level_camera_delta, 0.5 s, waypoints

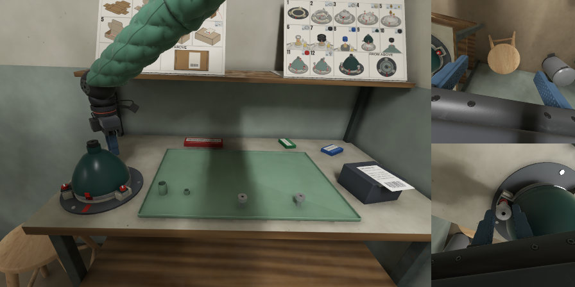R -327 319 578, 0 100 0, 66 0 -75, 30. L -659 106 322, 0 100 0, -100 0 1, 110. Base. Camera 401, 1 44 90, 100 -3 0

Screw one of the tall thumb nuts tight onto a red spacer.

R500504500499373501500 L500500500500500500500 B500500500
